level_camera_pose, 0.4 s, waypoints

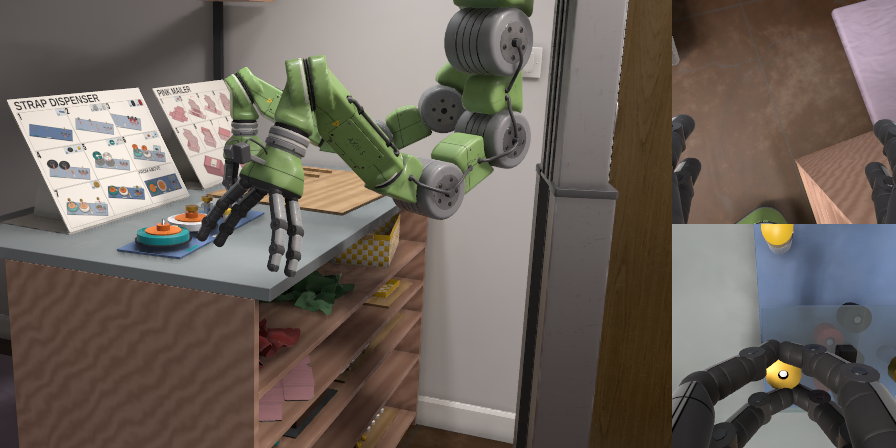R -199 399 1809, 0 100 0, -95 0 30, 0, tips 19 -8 147, 18 2 145, -18 8 147, -18 1 143. L -119 316 1100, -33 91 -26, -75 -8 66, 126, tips 18 74 147, 18 -74 147, -18 -74 147, -18 74 147. Base. Camera 449, 1 24 97, 100 -3 0
R450600702500600500405500530000t500500500i500500500m500500500r500500500 L470579525467591474425492566126t500500500i500500500m500500500r500500500 B500500500

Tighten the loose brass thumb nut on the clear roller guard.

R450600702500600500402500519017t499491500i500515501m500509499r500481504
